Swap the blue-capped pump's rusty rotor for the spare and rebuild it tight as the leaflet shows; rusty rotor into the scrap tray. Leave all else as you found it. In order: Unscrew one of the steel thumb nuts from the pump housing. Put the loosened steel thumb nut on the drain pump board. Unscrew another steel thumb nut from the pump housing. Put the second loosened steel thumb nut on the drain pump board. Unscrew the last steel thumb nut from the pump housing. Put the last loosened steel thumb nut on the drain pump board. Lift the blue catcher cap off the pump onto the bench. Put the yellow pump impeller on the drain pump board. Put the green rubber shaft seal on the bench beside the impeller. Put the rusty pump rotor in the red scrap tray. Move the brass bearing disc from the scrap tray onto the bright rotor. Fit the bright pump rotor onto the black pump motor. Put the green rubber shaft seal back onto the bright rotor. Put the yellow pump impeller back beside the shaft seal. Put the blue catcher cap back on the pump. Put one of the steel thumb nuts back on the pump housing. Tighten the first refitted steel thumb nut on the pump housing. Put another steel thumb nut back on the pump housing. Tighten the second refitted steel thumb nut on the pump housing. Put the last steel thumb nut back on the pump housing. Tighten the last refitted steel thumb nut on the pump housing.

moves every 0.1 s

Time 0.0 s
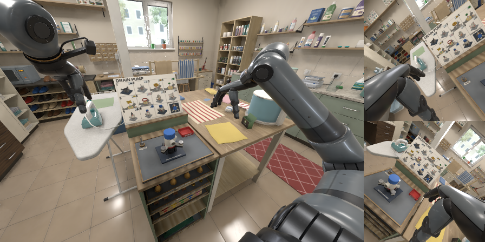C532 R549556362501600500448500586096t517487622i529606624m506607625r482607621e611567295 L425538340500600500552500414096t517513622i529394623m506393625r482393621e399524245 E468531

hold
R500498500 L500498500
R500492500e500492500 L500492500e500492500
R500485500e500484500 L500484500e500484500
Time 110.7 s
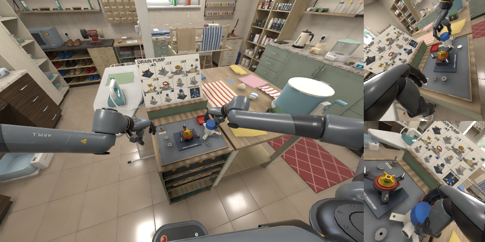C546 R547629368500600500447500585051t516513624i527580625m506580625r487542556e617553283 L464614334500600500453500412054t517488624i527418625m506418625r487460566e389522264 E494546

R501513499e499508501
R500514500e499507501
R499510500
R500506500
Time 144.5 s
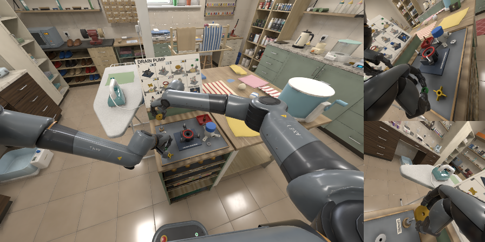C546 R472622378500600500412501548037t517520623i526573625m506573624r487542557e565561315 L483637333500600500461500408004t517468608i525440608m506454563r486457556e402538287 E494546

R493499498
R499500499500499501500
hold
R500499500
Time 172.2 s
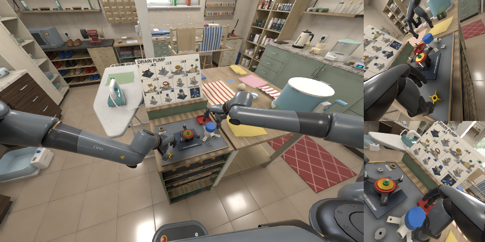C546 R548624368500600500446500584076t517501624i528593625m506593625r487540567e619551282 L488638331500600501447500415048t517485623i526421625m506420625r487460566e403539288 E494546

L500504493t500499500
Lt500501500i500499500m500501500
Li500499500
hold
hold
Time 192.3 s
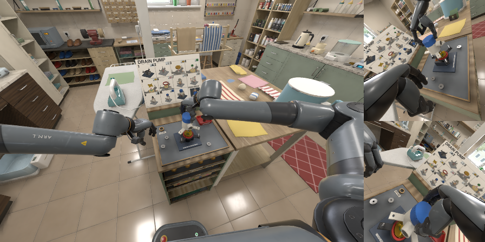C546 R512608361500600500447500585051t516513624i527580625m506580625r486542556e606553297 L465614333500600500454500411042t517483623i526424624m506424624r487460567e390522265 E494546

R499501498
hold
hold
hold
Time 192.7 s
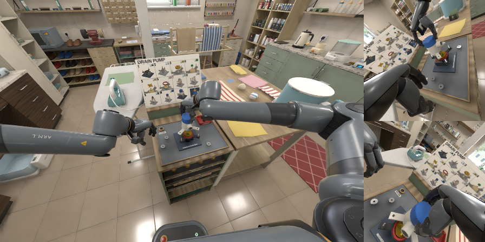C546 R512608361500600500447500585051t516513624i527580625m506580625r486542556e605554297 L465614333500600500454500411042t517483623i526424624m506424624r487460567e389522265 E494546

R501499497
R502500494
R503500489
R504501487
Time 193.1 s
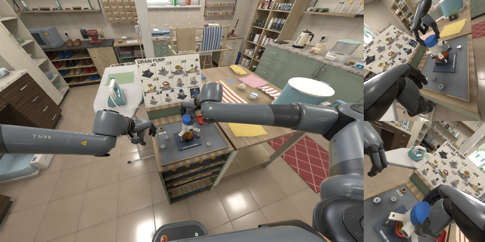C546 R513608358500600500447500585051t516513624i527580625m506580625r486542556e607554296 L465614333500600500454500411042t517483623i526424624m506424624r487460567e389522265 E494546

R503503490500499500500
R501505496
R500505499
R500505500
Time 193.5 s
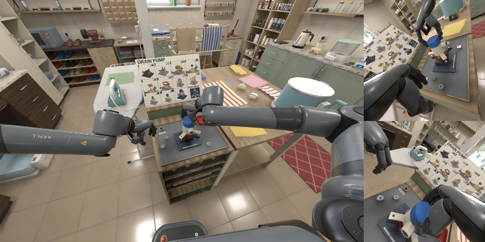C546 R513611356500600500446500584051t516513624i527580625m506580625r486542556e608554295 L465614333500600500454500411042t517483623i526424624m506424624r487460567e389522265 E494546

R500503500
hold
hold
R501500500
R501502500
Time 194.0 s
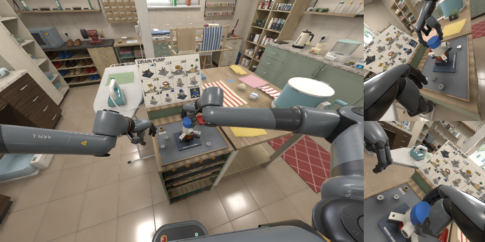C546 R514611356500600500446500584051t516513624i527580625m506580625r486542556e608555295 L465614333500600500454500411042t517483623i526424624m506424624r487460567e389522265 E494546

R500504500
R500505499e499499501
R500503499
hold
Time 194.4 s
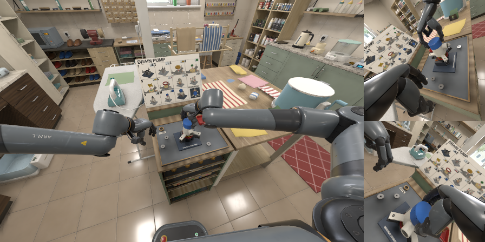C546 R514613356500600500446500584051t516513624i527580625m506580625r486542556e608555295 L465614333500600500454500411042t517483623i526424624m506424624r487460567e389521265 E494546

hold
R500503500
R500507500
R500509500
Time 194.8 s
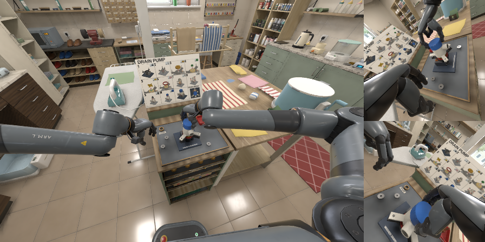C546 R514614356500600500446500584051t516513624i527580625m506580625r486542556e608555295 L465614333500600500454500411042t517483623i526424624m506424624r487460567e389521265 E494546

R500508500
R500506500
R500504500
hold
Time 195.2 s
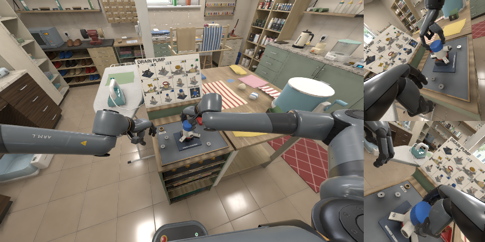C546 R514617356500600500446500584051t516513624i527580625m506580625r486542556e608557295 L465614333500600500454500411042t517483623i526424624m506424624r487460567e389521265 E494546

hold
L500500500
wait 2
Rt501514499i500494500m500493499
Rt500499500i500499500m500499500
Ri500501500m500501500
Rt500499500i500502500m500501500
Rt500499500i500502500m500502500
R500501499t500498500i500503500m500503500
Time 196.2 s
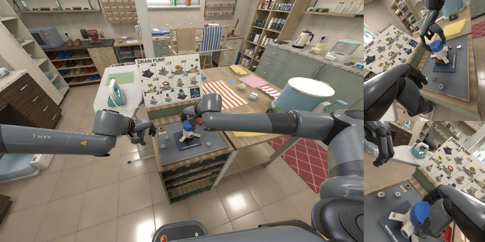C546 R514617356500600500446500584056t516510624i527583625m506582625r486542556e608557295 L465614333500600500454500411042t517483623i526424624m506424624r487460567e389521265 E494546

Rt500492500i501508500m500509500r500499504
Rr500498506
Rt500495500i500505500m500505500r500498508
hold
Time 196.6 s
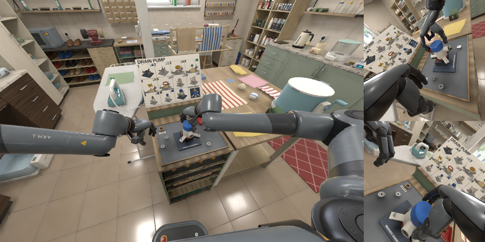C546 R514618356500600500446500584070t516503624i528590625m506590625r487540563e608557295 L465614333500600500454500411042t517483623i526424624m506424624r487460567e389521265 E494546

R500496500r500500504
R500490500
R501480500t500504500i500496500m500495500r500500502
R502470499500501500500t500510500i499490500m500489500
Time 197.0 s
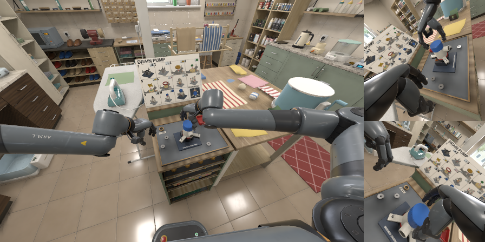C546 R514611356500600500446500584067t516505624i527588625m506588625r487540566e608555295 L465614333500600500454500411042t517483623i526424624m506424624r487460567e389521264 E494546

R510470496500504500500t500511500i499489500m500488500
R524479493500510500500t500510500i499489500m500489500
R534491490500514500500t500509500i500495500m500495500
R537502489500515500500t500502500i500495500m500496500
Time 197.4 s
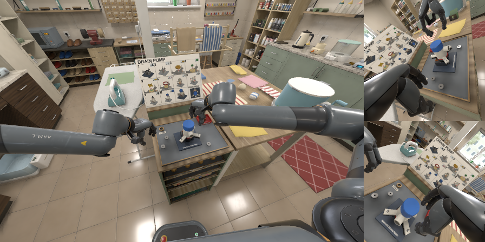C546 R525604353500600501460499592043t516517624i526577625m506576625r487540567e614549288 L465614333500600500454500411042t517483623i526424624m506424624r487460567e389521265 E494546

R533516490499514500500t500502500e515495479
R526533493499511499500e511504486
R520544495500509499500t501510498i500494499m500495498r500500498e506513491 Le500499500
R519548495500508500500t500502500i500499500m500499500r500501500
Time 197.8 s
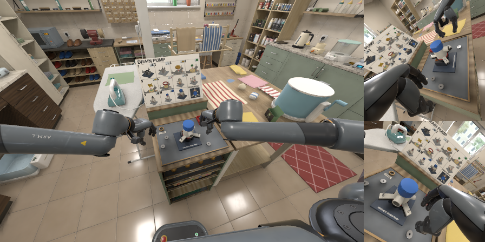C546 R536619349500600500475500597034t517521623i526572625m506572624r487540566e619551281 L465614333500600500454500411042t517483623i526424624m506424624r487460567e389521265 E494546

R519547495500508500500t500501500m500501500r500500501
R519546494500508500500r500500501
R516538495500507500500
R510524496500504500500i500501500
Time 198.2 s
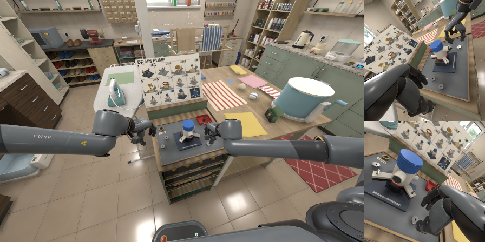C546 R543637347500600500486500599037t517520624i526573625m506574625r487540567e620559278 L465614333500600500454500411042t517483623i526424624m506424624r487460567e389521265 E494546

R505512498500502500500
hold
R500501500
R500500500
hold
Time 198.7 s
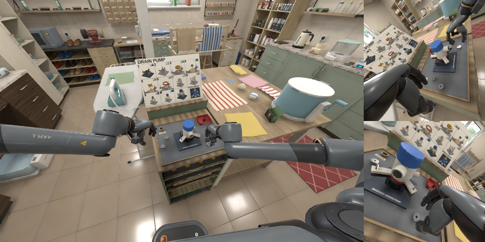C546 R544639347500600500487500599038t517520624i526574625m506574625r487540567e620561277 L465614333500600500454500411042t517483623i526424624m506424624r487460567e389521265 E494546

hold
hold
R500509500t500501500i500499500m500499500
R501519501
R500520501
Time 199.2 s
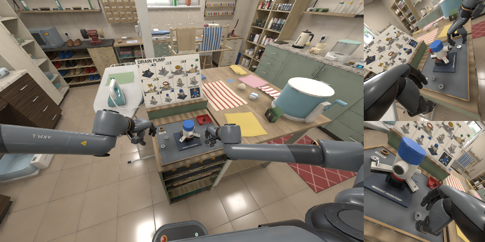C546 R544643347500600500487500599036t517520624i526573625m506574625r487540567e620563278 L465614333500600500454500411042t517483623i526424624m506424624r487460567e389521265 E494546

R500516501
R500511500
R500508499
R500504499
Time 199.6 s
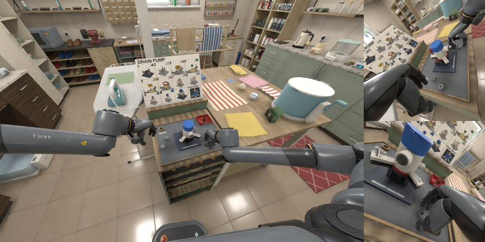C546 R544648347500600500487500599036t517521624i526573625m506573625r487540567e619566278 L465614333500600500454500411042t517483623i526424624m506424624r487460567e389521265 E494546

hold
hold
Rt500506500i499493500m500494500
Rt500511500i499488500m500489500
Rt500502500i500498500m500499500
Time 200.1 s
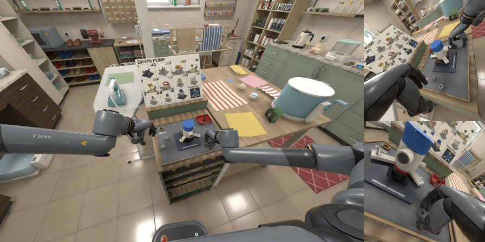C546 R544648347500600500487500599026t517525624i525568625m506568625r487540567e619567278 L465614333500600500454500411042t517483623i526424624m506424624r487460567e389521265 E494546

R500500500t501506499i500497499m500497499r500500499
Rt501510497i500495498m500496498r500500497
hold
Rt500507498r500500497
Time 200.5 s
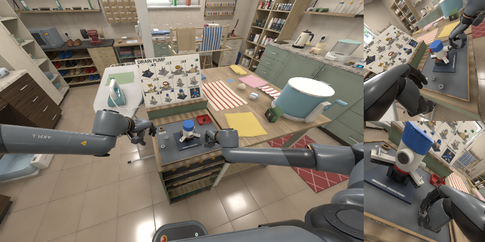C546 R544648347500600500487500599017t517531623i525565624m506564623r487540564e619567278 L465614333500600500454500411042t517483623i526424624m506424624r487460567e389521265 E494546

Rt501504499i500496499m500499500r500500497
Rt501506499i500495499m500498500r500500497
Rr500500497
Rr500500497
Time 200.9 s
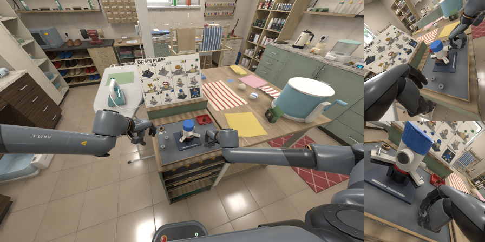C546 R544648347500600500487500599017t517531623i525565624m506564624r487540561e619567278 L465614333500600500454500411042t517483623i526424624m506424624r487460567e389521265 E494546

Rt501507498m500497499
Rr500501497
R500497500
R500490500e501492501
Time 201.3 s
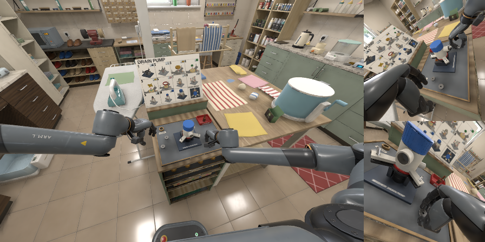C546 R544648347500600500487500599017t517531623i525565624m506564624r487541558e619566278 L465614333500600500454500411042t517483623i526424624m506424624r487460567e389521265 E494546

R499483502r500501499e501489502
R496479504e500490503
R492473508e498489507 Le498503499
R488464513e495487511
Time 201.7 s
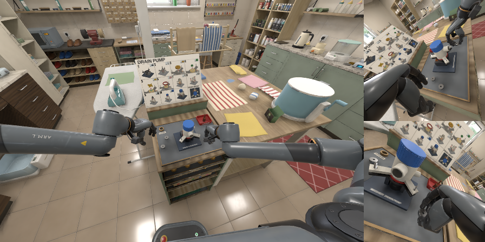C546 R542639349500600500487500599017t517531623i525565624m506564624r487542557e619562279 L465614333500600500454500411042t517483623i526424624m506424624r487460567e389522265 E494546

R480457512e493486514
R471452506e489489518
R469459499e487492519
R476474495
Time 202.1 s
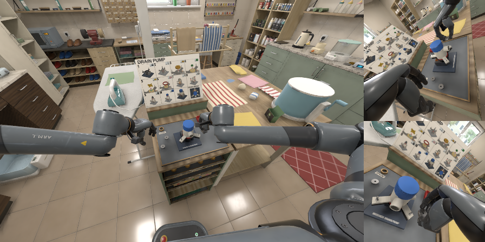C546 R532621352500600500487500599017t517531623i525565624m506564624r487542557e615557286 L465614333500600500454500411042t517483623i526424624m506424624r487460567e389522264 E494546

R486487496t501508498i500494499m500497499r500501500
R495495498t501507499
hold
R501500500
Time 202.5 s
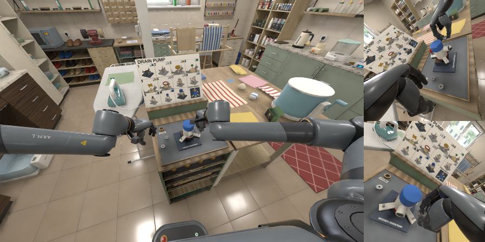C546 R528617351500600500487500599017t517530623i525564625m506563624r486543557e614556288 L465614333500600500454500411042t517483623i526424624m506424624r487460567e389522264 E494546

Ri500495498m500498499
hold
hold
R500503500
